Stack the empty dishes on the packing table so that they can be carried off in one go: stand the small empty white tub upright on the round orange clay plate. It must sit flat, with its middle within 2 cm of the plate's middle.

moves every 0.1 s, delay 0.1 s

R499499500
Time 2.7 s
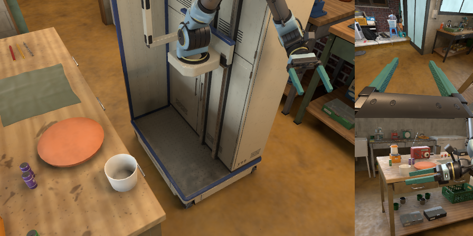C544 R608637420510523403401506491080e544553477

R494500495501500500500
R485500488502500500500
R475500480504501500500
R466501475505501499500
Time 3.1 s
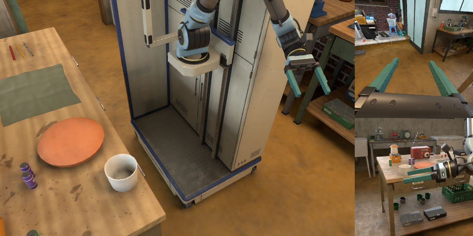C544 R604637416510525404401506491080e542552478

R459502472506501499500
R453502471507501500500
R450502472507501500500
R449502475507501500500
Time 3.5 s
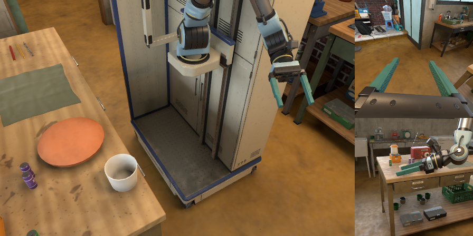C544 R586638404509533406400507493080e531547484

R448503477507501500500
R447503479507501499500
R446504482507501499500
R445505484507502500500
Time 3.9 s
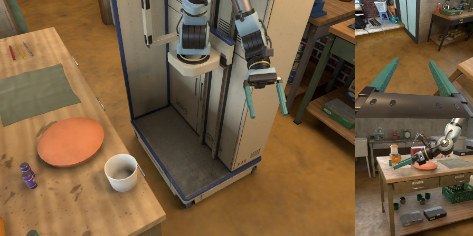C544 R564640394508543410400508495080e522543493

R444505486507502500500
R444505488507501500500
R450505491507501500500
R461504494505501500500
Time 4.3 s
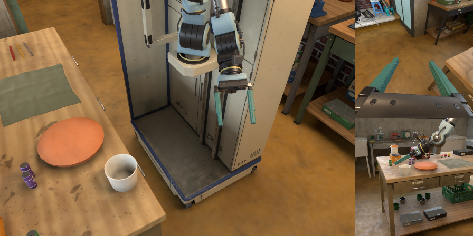C544 R543642389506551414400509498080e516542498

R468503496504501500500
R471503496504501500500e485501499
R472504497503501500500e477502497
R472504498503501500500e474503498
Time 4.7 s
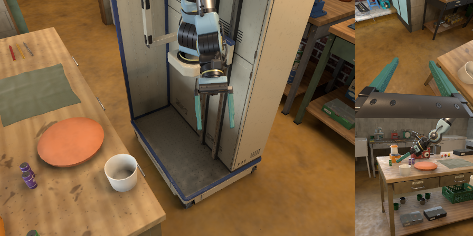C544 R527644386505557418400509500080e512542499

R473504498503500500500e475503499
R473503498503500500500e477503500
R465505499505501499500e472504501
R453507499506501499492e465507502
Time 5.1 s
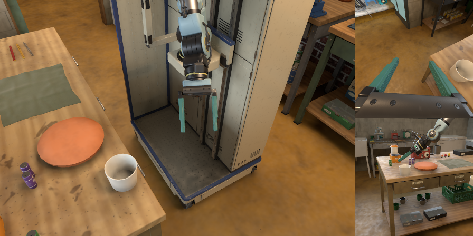C544 R515646385505561421400509501080e501543498

R445509499507501500500e462509502
R443510501507501500488e466510502
R444510502507501500500e473508501
R444511503507501500492
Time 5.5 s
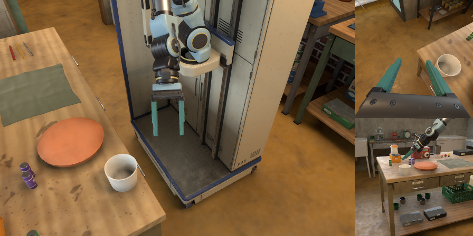C544 R492650385504569427400509503064e486547499

R445512503507501500500
R444513504507501500492e492506490
R445514504507501500500e496506485
R446516504507502500500e497507480
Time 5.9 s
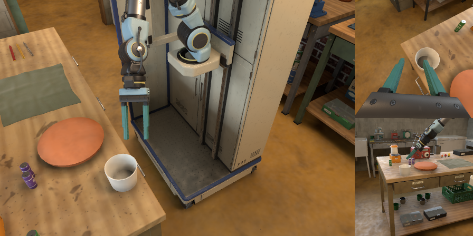C544 R468656386504576435401510506048e479550497

R450519502506502500500e494510477
R456521500506501500500e492513475
R468522497505501500500e492513475
R482520494504501501500e496511477
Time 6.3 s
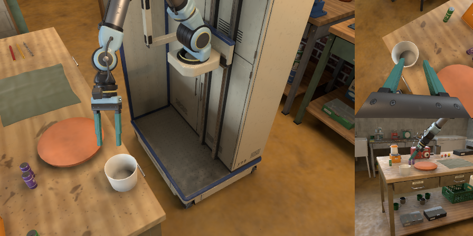C544 R448664386503582442401510508048e476554488

R492513495e499507484
R498505498
hold
R501500500500500500500
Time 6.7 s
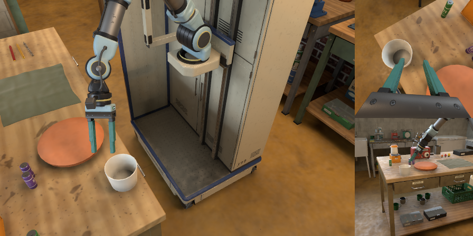C544 R444669385502583444401509509048e475558481

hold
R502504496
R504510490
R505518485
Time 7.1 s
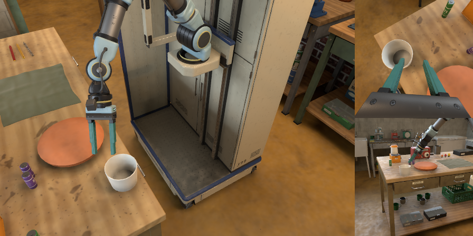C544 R445671383502583445401509509048e475558480

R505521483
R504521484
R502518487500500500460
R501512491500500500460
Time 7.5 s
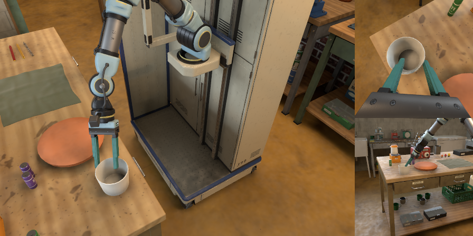C544 R447680377502583445401509509048e471564473

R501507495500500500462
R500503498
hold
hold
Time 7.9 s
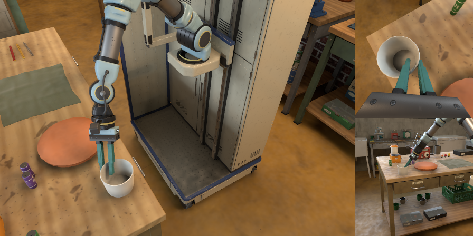C544 R447683374502583445401509509018e470567470

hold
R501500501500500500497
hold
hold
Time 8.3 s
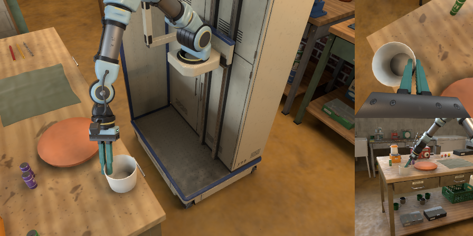C544 R447683374502583445401509509007e470567470

hold
R498490502
R494479505
R485472513499503500500
R477472521499506500500
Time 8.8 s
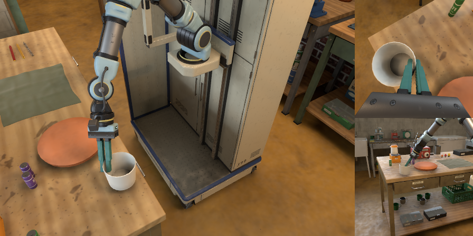C544 R446679375502583445401509509007e472565471

R468474529500509500500
R463477533500510500500
R460482535500510500500e497490523
R458486537500510499500e494493522
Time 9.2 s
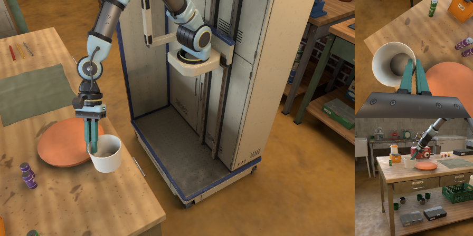C544 R433668386496583445403509521007e475558480

R458490538500510499500
R458493538499510500500
R457496538500510500500
R458498537500510500500
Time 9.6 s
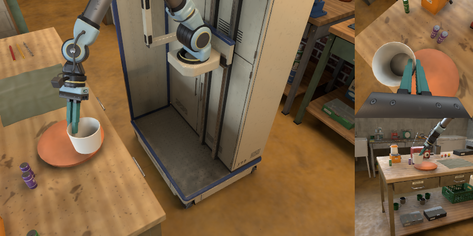C544 R415664402488583445407510535007e472556489

R463502533500509500500
R469505528500507500500
R479507519500504500500
R488508511
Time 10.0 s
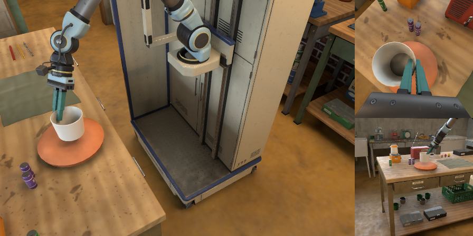C544 R399665416482583447412510546007e468557493

R495505505
hold
hold
hold
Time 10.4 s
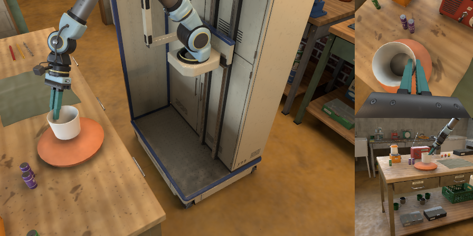C544 R396667419481583447413510548007e465558494

hold
hold
R501499501
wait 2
R500498500
hold
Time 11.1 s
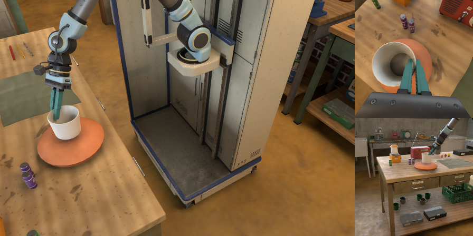C544 R396667419481583447413510548007e465558494

R500499500
R501501499e497502503
R501503498e496502502
R501504497
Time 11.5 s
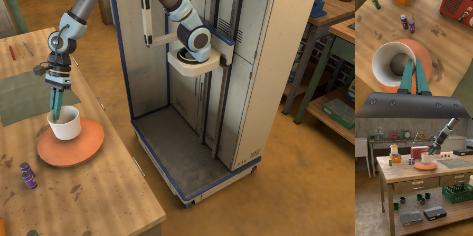C544 R396667419481583447413510548007e465558494

R501504497
R500503497
R500503498
R501504499
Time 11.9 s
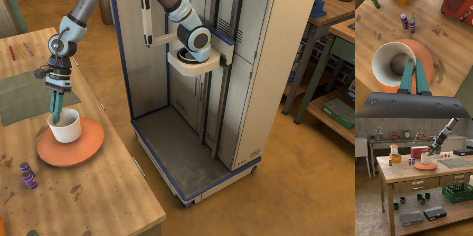C544 R396669417481583447413510548007e464559493

R501505499
R501504499
R500504500
R500504500
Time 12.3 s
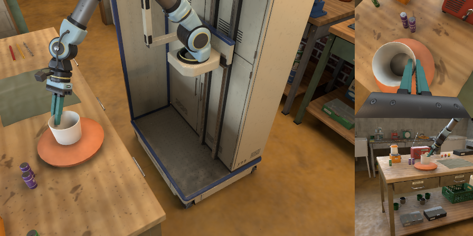C544 R396671417481583447413510548007e463560493

R500504500
R501499500
hold
hold
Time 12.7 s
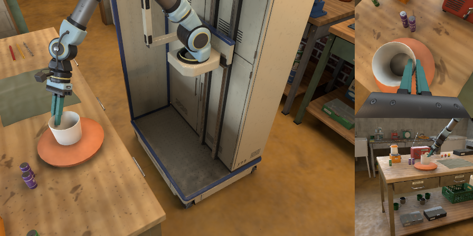C544 R396672417481583447413511548007e462560493

hold
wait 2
R500499500500500500517
hold
hold
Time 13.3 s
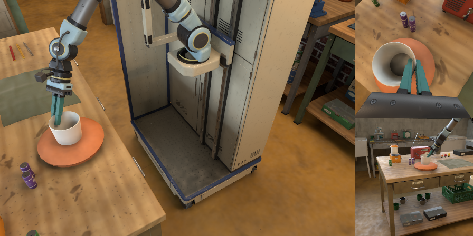C544 R396672417481583447413510548012e462560493

hold
hold
hold
R501495502500500500540
R502486505500500500540
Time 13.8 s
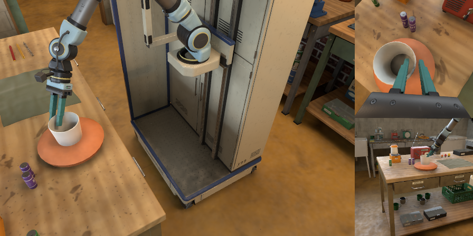C544 R396672417481583447413510548024e462560493

R503476508500500500540
R504466512500500500540
R505461514500500500537
R505459515
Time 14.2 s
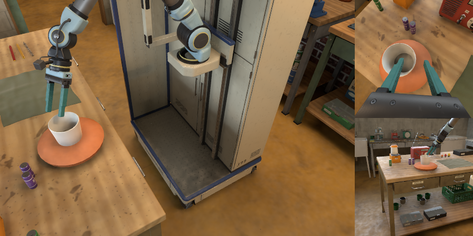C544 R397660421481583447413510548056e469556495

R505464513
R504472511
R503482507
hold
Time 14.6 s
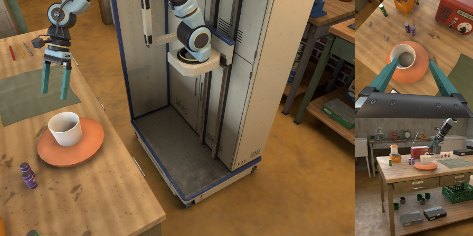C544 R399647426481583448413510548080e478550499

hold
hold
hold
hold
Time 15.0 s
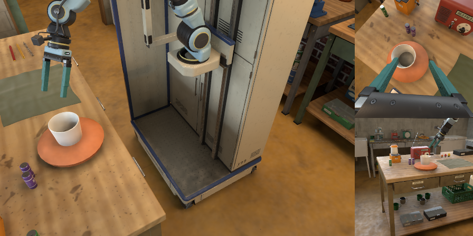C544 R399646426481583448413510548080e479549500

R500499501
hold
hold
hold
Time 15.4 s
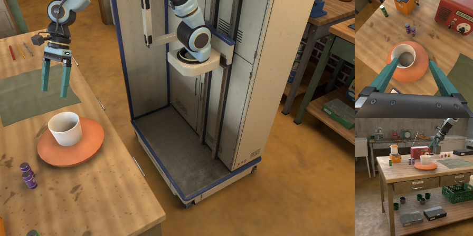C544 R399646426481583448413510548080e479549500

done
